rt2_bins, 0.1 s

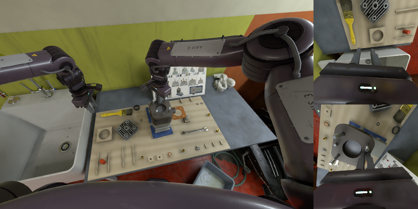R 539 15 1006, 1 1 -100, 69 73 1, 7. L 480 362 991, 1 -1 -100, -100 -4 -1, 30. Base. Head 3 52. Camera 132 7 1495, 61 3 -79, 5 -100 0

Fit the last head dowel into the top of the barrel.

0 128 128 128 128 128 128 214 128 128 128 128 128 128 186 128 128 128 128 128
